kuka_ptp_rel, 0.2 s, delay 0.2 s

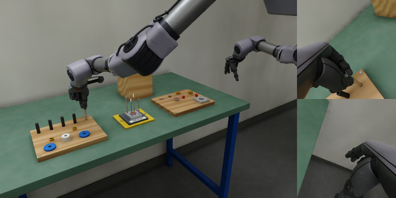R joints 20 0 75 163 55 -172, 612 -204 945, 4 -22 -97, 99 -12 7, 96, tips 15 -12 123, 26 105 124, 5 106 125, -16 106 122, -40 102 103. L joints 9 44 61 58 -39 -20, 477 642 942, 6 1 -100, -99 -13 -7, 1, tips 15 -37 124, 21 -55 125, 5 -53 125, -11 -40 64, -27 -38 58. Torso joints 644. Base. Camera -494 620 1365, 88 -25 -40, -28 -96 -3

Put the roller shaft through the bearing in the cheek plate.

L: PTP_REL {A1 -1.20, A2 1.13, A3 2.46, A4 -0.41, A5 -0.67, A6 2.33}
L: GRIP(0.0)
L: SET_ring({ring_x 0.0, ring_y 0.0, ring_z -1.0})
L: SET_little({little_x -0.1, little_y 0.0, little_z -1.2})
